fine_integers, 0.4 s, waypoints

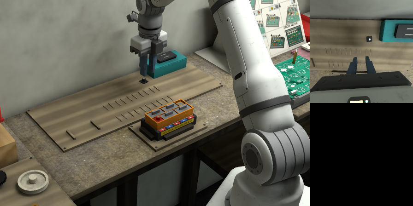R 563 -334 83, 0 0 -100, -26 -97 0, 25. Camera -92 792 848, 40 -72 -56, -86 -51 5
56304,-33420,8313,-31138,4049,36,2458

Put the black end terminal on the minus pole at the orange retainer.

60268,-38368,4352,-31254,3550,-46,2558
